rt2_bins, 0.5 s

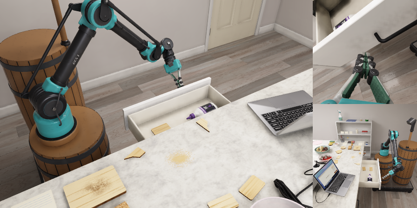R 290 631 49, 71 0 -71, -50 -71 -50, 0. Camera 1267 -75 969, -66 37 -65, 50 87 -1

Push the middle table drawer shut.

0 158 127 127 128 128 128 254
